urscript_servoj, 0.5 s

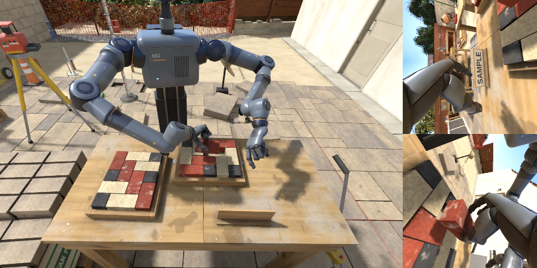R joints 71 42 -93 91 -32 45 35, 433 112 150, 21 61 -76, -90 43 10, 32, tips 16 13 124, 26 78 125, 6 45 63, -14 42 57. L joints 15 77 -36 120 32 -33 -9, 599 296 177, 57 33 -75, -51 86 0, 49, tips 17 -2 123, 28 -91 125, 6 -44 75, -13 -40 67. Torso joints 755. Base. Camera 998 -85 759, -70 20 -68, 24 97 4
servoj([1.2441, 0.7355, -1.6256, 1.5801, -0.5545, 0.7777, 0.6043]) # right
rq_move(169) # right
set_thumb([0.016, 0.013, 0.124]) # right
set_index([0.026, 0.078, 0.125]) # right
set_middle([0.006, 0.045, 0.063]) # right
set_ring([-0.014, 0.042, 0.057]) # right
servoj([0.2641, 1.3363, -0.6230, 2.0884, 0.5641, -0.5781, -0.1632]) # left
rq_move(124) # left
set_thumb([0.017, -0.002, 0.123]) # left
set_index([0.028, -0.091, 0.125]) # left
set_middle([0.006, -0.044, 0.075]) # left
set_ring([-0.013, -0.040, 0.067]) # left
set_torso([0.755])
set_base([0.000, 0.000, 0.0000])

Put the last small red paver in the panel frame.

servoj([1.2225, 0.5336, -1.6504, 1.4090, -0.5460, 0.8144, 0.5525]) # right
rq_move(210) # right
set_thumb([0.022, 0.049, 0.114]) # right
set_index([0.023, 0.043, 0.114]) # right
set_ring([-0.013, 0.043, 0.056]) # right
servoj([0.2631, 1.3383, -0.6291, 2.0752, 0.5592, -0.5547, -0.1846]) # left
rq_move(125) # left
set_thumb([0.017, -0.001, 0.123]) # left
set_index([0.028, -0.092, 0.125]) # left
set_base([0.000, 0.000, -0.0001])
